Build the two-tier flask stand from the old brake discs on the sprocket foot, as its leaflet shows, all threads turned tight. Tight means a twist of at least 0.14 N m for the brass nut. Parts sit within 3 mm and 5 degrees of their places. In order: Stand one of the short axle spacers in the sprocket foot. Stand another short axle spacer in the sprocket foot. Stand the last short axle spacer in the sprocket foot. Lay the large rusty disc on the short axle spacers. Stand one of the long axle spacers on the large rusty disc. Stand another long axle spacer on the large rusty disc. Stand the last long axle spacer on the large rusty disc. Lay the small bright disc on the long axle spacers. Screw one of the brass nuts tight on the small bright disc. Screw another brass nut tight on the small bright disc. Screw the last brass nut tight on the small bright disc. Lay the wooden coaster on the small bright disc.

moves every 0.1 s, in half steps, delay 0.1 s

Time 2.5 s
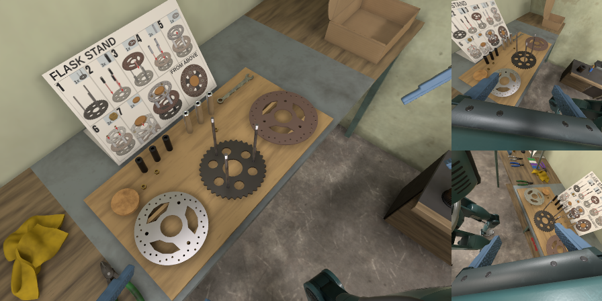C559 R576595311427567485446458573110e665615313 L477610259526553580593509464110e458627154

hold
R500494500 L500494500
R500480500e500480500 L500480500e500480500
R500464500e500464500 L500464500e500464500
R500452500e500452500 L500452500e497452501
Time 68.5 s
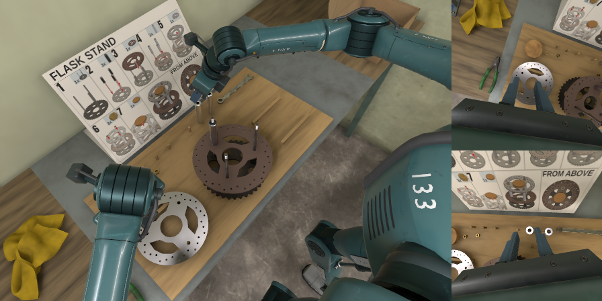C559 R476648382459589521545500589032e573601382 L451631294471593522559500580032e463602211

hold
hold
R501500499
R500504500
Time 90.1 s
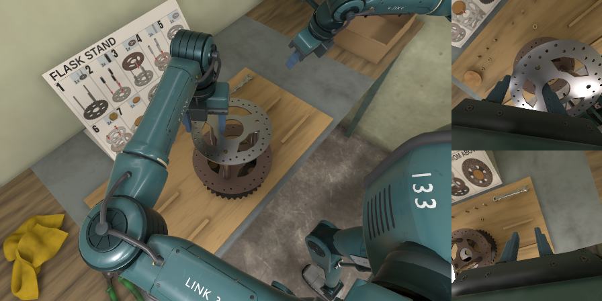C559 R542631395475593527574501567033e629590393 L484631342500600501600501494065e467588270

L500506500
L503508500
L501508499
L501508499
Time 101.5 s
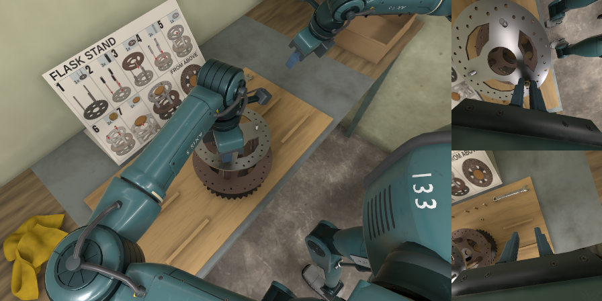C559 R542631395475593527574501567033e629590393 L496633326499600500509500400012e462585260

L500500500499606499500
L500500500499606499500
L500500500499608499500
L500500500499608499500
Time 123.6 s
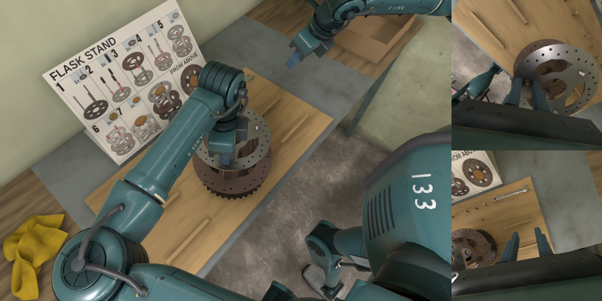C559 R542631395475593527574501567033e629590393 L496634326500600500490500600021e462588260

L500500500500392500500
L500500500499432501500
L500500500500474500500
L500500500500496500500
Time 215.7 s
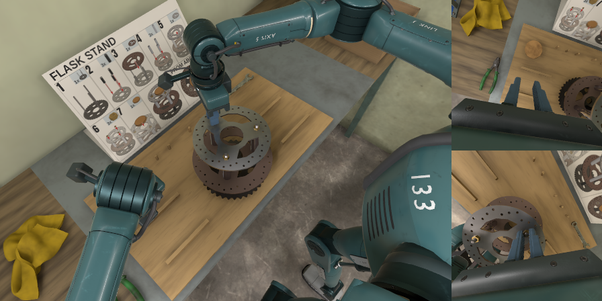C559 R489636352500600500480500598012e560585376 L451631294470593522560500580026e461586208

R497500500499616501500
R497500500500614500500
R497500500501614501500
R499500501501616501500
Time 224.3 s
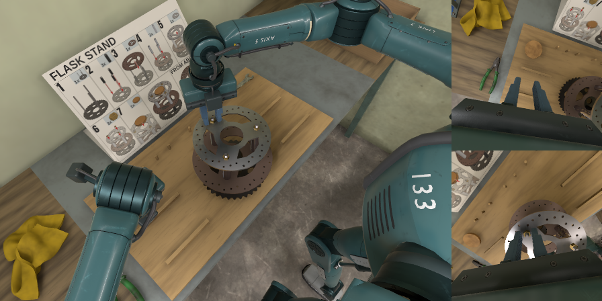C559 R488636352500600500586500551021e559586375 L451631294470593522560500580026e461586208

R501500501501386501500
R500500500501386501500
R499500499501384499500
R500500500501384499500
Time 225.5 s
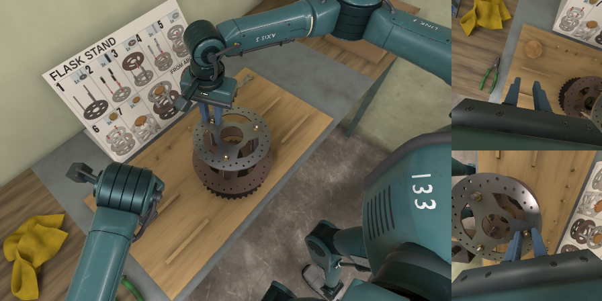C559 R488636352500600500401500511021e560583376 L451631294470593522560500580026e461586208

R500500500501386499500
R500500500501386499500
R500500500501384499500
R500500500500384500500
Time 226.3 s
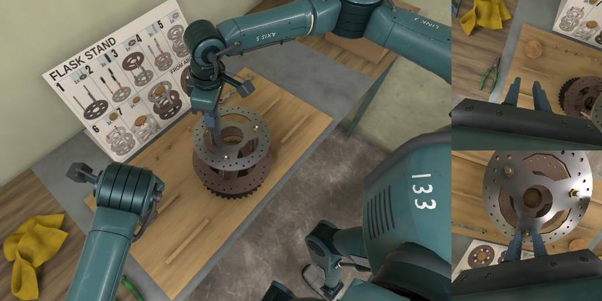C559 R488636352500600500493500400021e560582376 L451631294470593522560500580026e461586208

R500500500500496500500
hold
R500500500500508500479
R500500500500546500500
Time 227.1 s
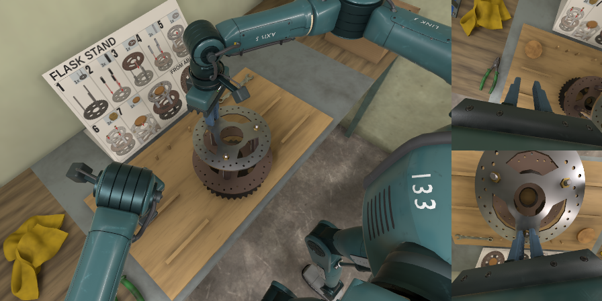C559 R488636352500600500439500420012e560583376 L451631294470593522560500580026e461586208

R500500500499616501500
R500500500499616501500
R500500500499614501500
R500500500499614501500
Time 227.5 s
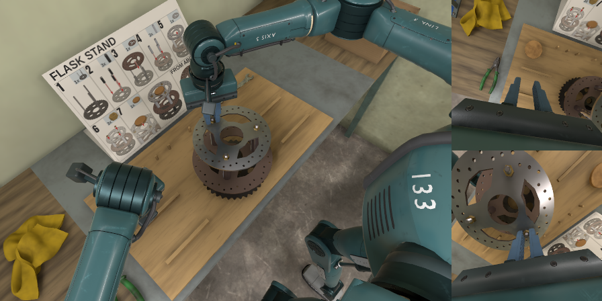C559 R488636352500600500400500491012e560583376 L451631294470593522560500580026e461586208

R499500499499616501500
R499500499499616501500
R499500499499616501500
R499500499499616501500
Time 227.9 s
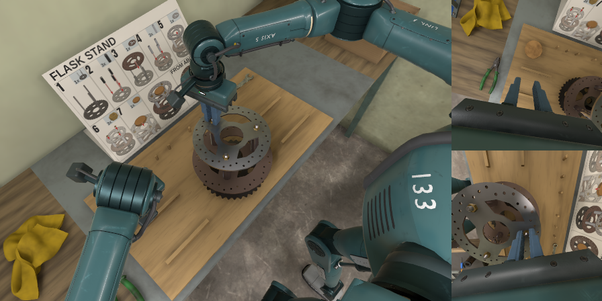C559 R489636352500600500426500568012e560584376 L451631294470593522560500580026e461586208

R499500501499616501500
R499500501499614501500
R499500501499614501500
R499500501499616501500
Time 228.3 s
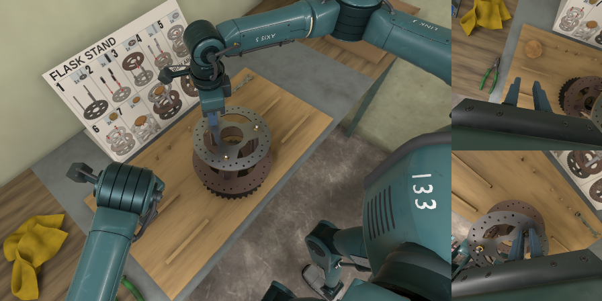C559 R489637352500600500500500600012e560584376 L451631294470593522560500580026e461586208

R499500501500616500500
R499500501500616500500
R499500501501616501500
R499500501501616501500e499512499
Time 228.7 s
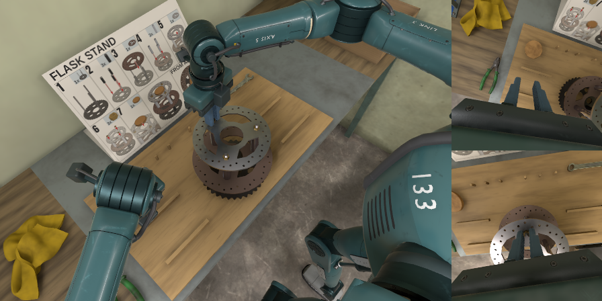C559 R489637352500600500574500567012e560585375 L451631294470593522560500580026e461586208

R499500501500616500500
R499500501499616501500
R499500501499616501500
R499500501500616500500
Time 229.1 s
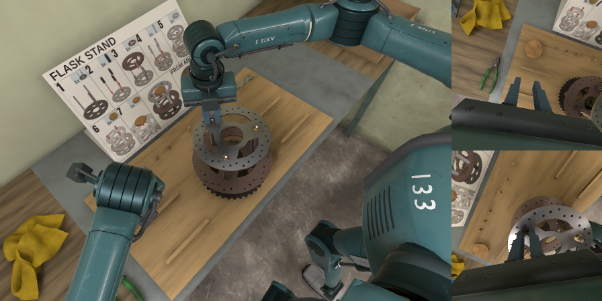C559 R488637352500600500600500490012e560587375 L451631294470593522560500580026e461586208

R499500501500608500500
R499500501500568500500
R500500500500526500500
hold
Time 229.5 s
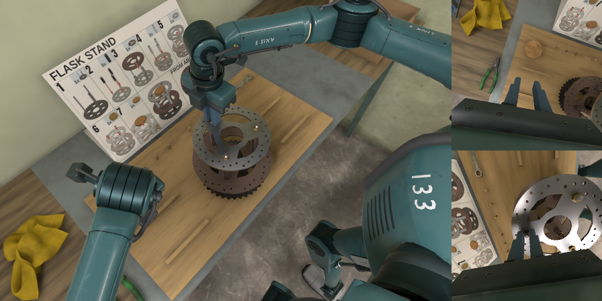C559 R488637352500600500576500435012e559588375 L451631294470593522560500580026e461586208

hold
R500500500501454501510
R500500500501408501509
R500500500500386500500
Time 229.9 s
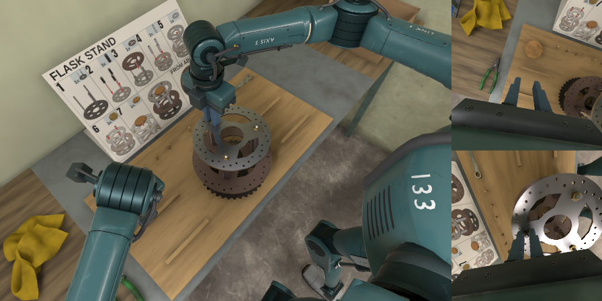C559 R488637352500600500587500451019e560587375 L451631294470593522560500580026e461586208

R501500501500384500500
R500500500500384500500
R500500500501384499500
R500500500501384499500
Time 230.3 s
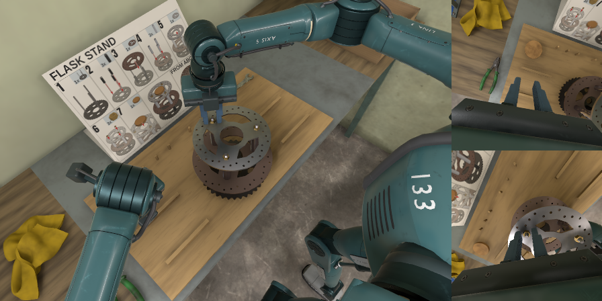C559 R488637352500600500595500532021e560586375 L451631294470593522560500580026e461586208

R500500500500384500500
R500500500500386500500
R500500500501386501500
R500500500501384501500
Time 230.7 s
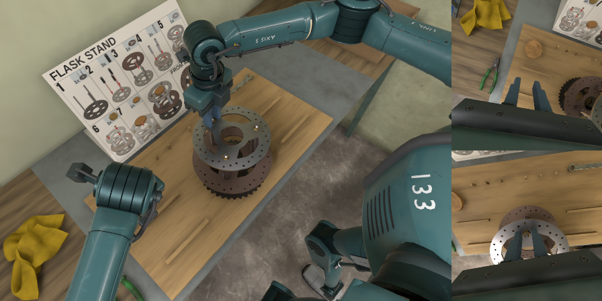C559 R488637352500600500541500591021e560585376 L451631294470593522560500580026e461586208

R500500500500384500500
R500500500501384499500
R500500500501386499500
R500500500500386500500
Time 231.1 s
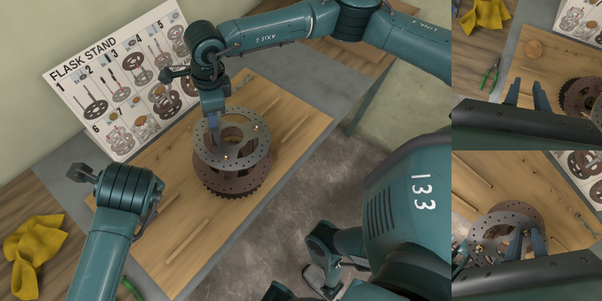C559 R488637352500600500459500591021e560584376 L451631294470593522560500580026e461586208

R499500501500384500500
R499500501500384500500
R500500500500384500500
R501500499500384500500
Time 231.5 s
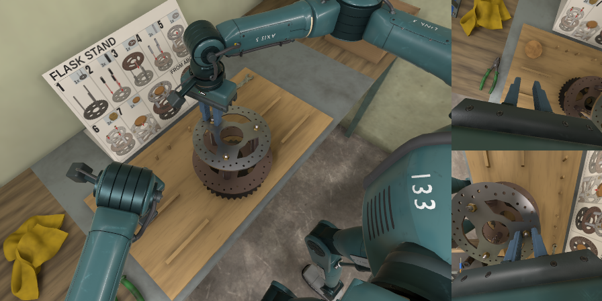C559 R488637352500600500405500532021e560584376 L451631294470593522560500580026e461586208

R500500500501384499500
R500500500503386500500
R500500500500386500500
R500500500500384500500
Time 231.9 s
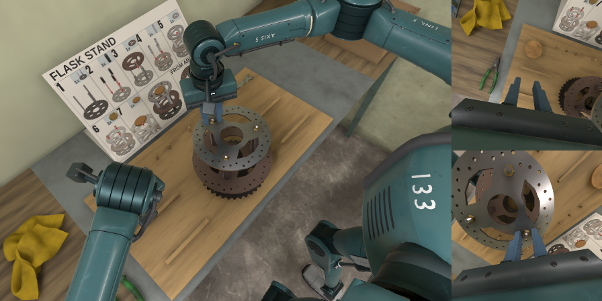C559 R488637352500600500413500451021e560583376 L451631294470593522560500580026e461586208

R500500500500384500500
R500500500501384499500
R500500500501392499500
R500500500500430500500
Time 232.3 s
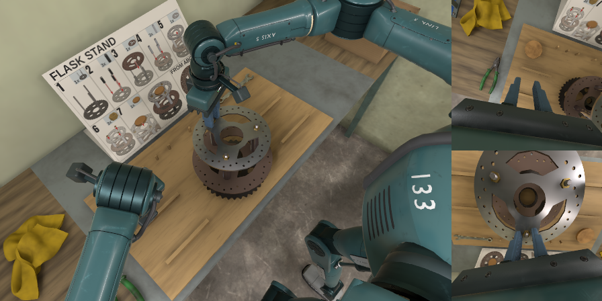C559 R488637352500600500477500403021e560583376 L451631294470593522560500580026e461586208

hold
hold
hold
R500500500500542500479
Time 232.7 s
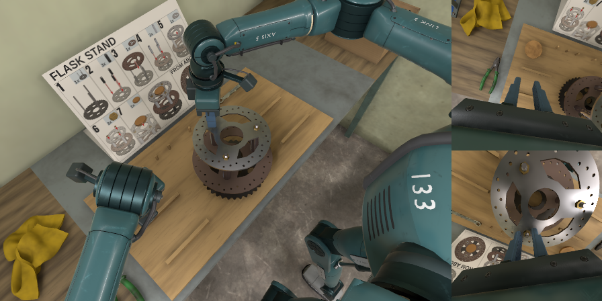C559 R488637352500600500498500400021e560583376 L451631294470593522560500580026e461586208

R500500500500584500500
R500500500500604500500
R500500500500604500500
R500500500500604500500
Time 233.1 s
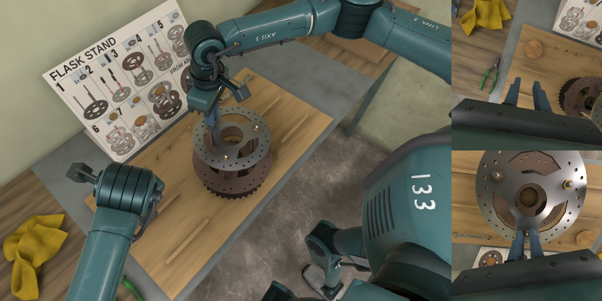C559 R488637352500600500444500417012e560583376 L451631294470593522560500580026e461586208

R500500500499604501500
R500500500499604501500
R500500500499604501500
R500500500499606501500
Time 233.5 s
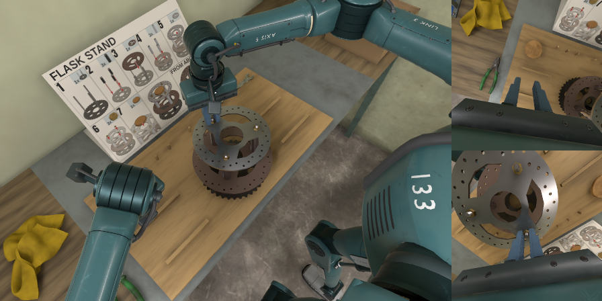C559 R488637352500600500403500477012e560583376 L451631294470593522560500580026e461586208

R499500499499606501500
R499500499499604501500
R499500499499604501500
R499500499499604501500
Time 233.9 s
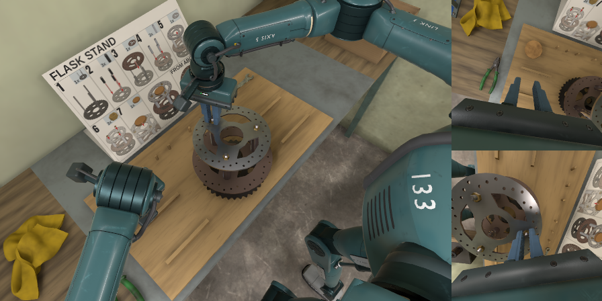C559 R489637352500600500414500550012e560584376 L451631294470593522560500580026e461586208

R499500499499604501500
R499500499499604501500
R499500499499604501500
R499500499499604501500
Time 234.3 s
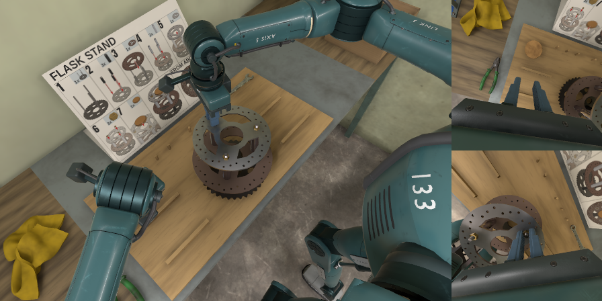C559 R489637352500600500471500596012e560584376 L451631294470593522560500580026e461586208

R497500500499602501500
R497500500500584500500
R497500500500566500500
R497500500500556500500
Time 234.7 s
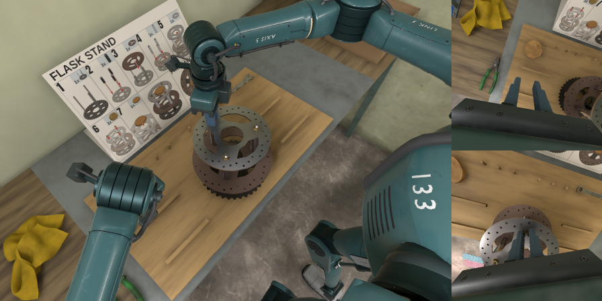C559 R489637352500600500535500594012e559585375 L451631294470593522560500580026e461586208

R499500501500552503500
R499500501500534503500
hold
R499500501500504500500
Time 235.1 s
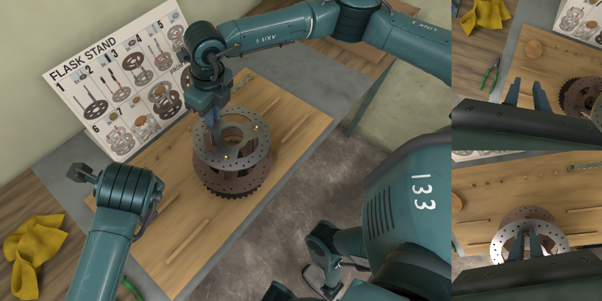C559 R489637352500600500560500580012e560585376 L451631294470593522560500580026e461586208

hold
R499500501500502500514 L497502503500502500540
L484514515500506500540
R500496500 L469530531501512501540
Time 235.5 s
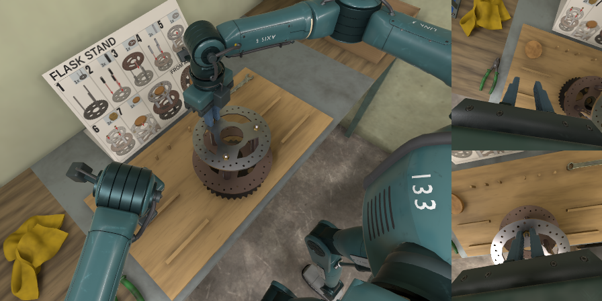C559 R488637352500600500561500579023e560585376 L449632295471593523561500579040e461586209

R500474500 L452548546501518501540
R507452505501502501500 L444558554501522501540
R529448523505504506500 L442566555501524501535
R554460545509506510500e560488548 L445568555503526503500
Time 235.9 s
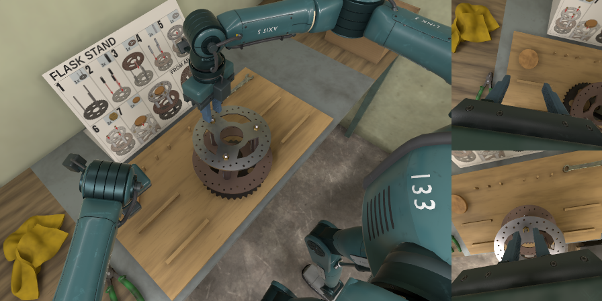C559 R491629353498600502562500578026e562581378 L438643306474593527572500569076e459591217

R574478560512508513500 L452574549503522503500
R580494565512510513500 L460576539503518503500
R582502566511508512500 L472566526
R582502566512508510500 L482548516501504501500
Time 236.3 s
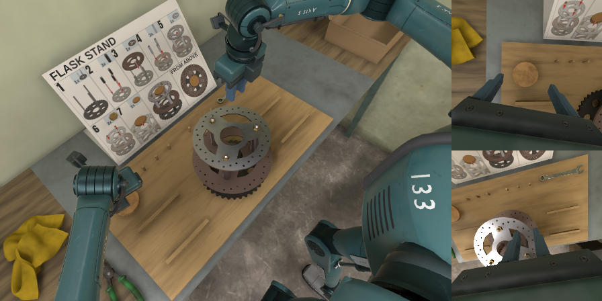C559 R507627367489599510567500574026e582581390 L430658314476592531580500560093e459597225

R582502566514508512500 L492526510
R585502566514510512500
R585502566511510512500
R583506565511508512500
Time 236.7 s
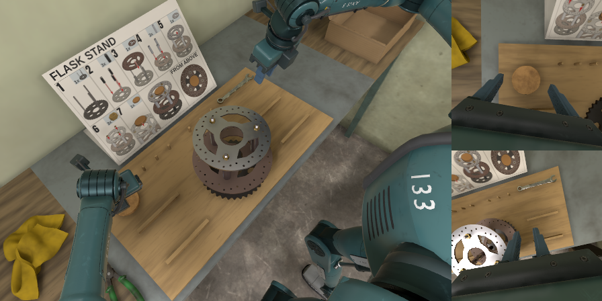C559 R524627381480596520572500570026e605582395 L429661315476592532580501559093e459599226

R579512563512506510500
R574518557510506508500
R559518547504504504500
R541516533501502501500
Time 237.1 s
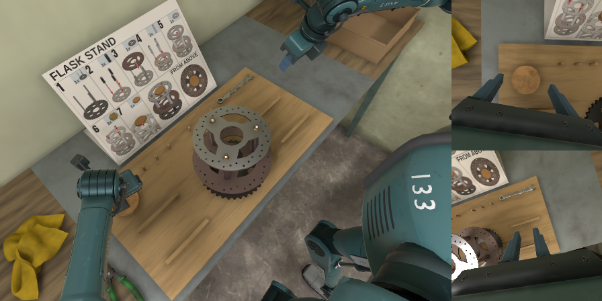C559 R539630392475593527574500567026e626584394 L429661315476592532580501559093e459599226

R522510515
hold
R500500500
hold
L499504501500500500496
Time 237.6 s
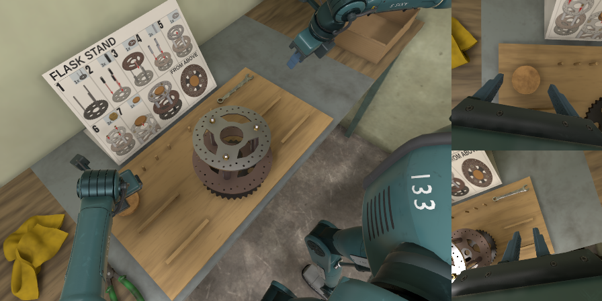C559 R542631394475593527574500567026e629584393 L429661315476592532580501559093e459599226

L497518506
L495534510
L495540510
L495538507e502510514
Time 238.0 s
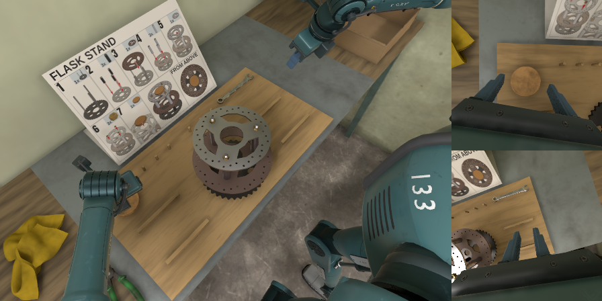C559 R542631394475593527575500567026e629584393 L428666317476592532580500559089e460601229

L498532504
L499524501
L500516500
L500506500
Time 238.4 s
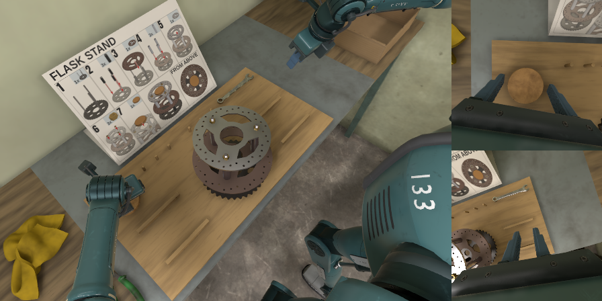C559 R542631394475593527575500567026e629584393 L427672318476592532580500559089e460603231

hold
hold
L500500500500500500460
L500500500500500500460
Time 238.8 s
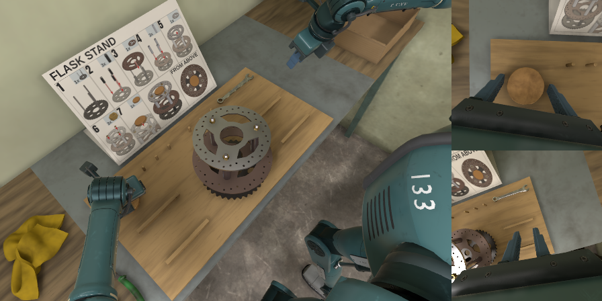C559 R542631394475593527574500567026e629584393 L427672318476592532580500559083e460603231

L500500500500500500460
L500500500500500500460
L500500500500500500490
L500500500500500500490
L501486501500500500490
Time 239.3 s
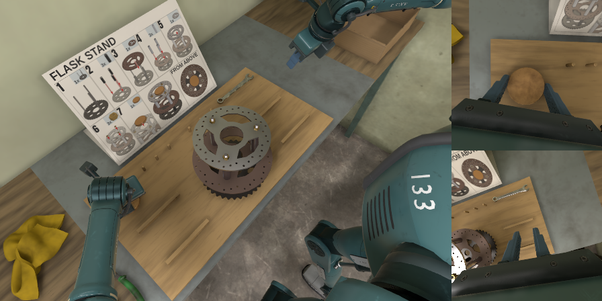C559 R542631394475593527574500567026e629584393 L427672318476592532580500559072e460603231

L503460503500502500500
L514434506500508500500
L536418513501518499500
L553412520500524497500
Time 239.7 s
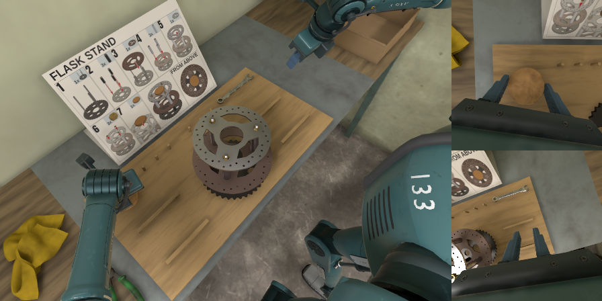C559 R542631394476593527574500567026e629584393 L431661319478592534584500554072e459599229

L561410523499528499500
L563410524500528500500
L565414524500530500500
L572420526500530500500e495468515
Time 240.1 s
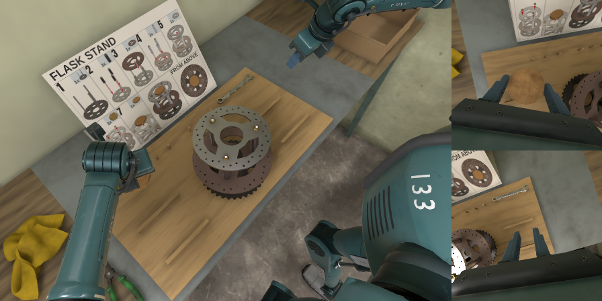C559 R542631394476593527575500567026e629584393 L444642324485592537593500536072e458592229

L578428529500530500500e496468525
L585436531500528500500
L591444531501530499500
L595450533501530499500
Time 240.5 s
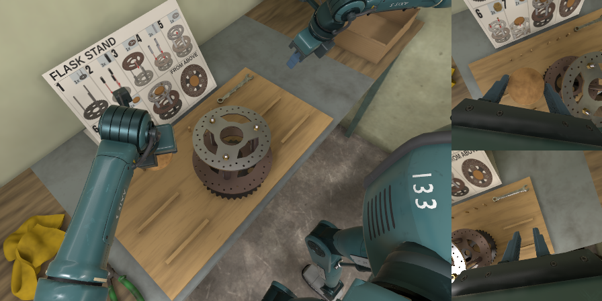C559 R542631394476593527575500567026e629584393 L462628330493592540599501515072e457587234

L596454534500528500500
L599464534500528500500
L602476535500530500500
L598500533500530500500
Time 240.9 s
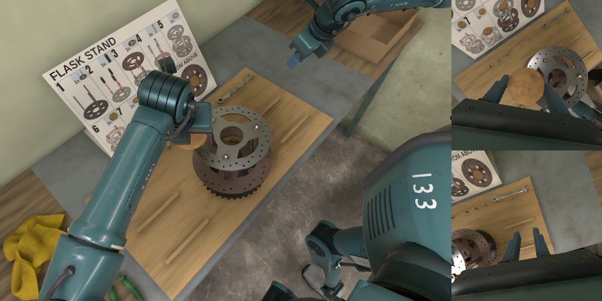C559 R542631394476593527575500567026e629584393 L482621337501592540600501494072e458584245

L589530530501526499500
L573548523501518499500e510516537
L552544515e510512532
L531526510500502500500e506514519
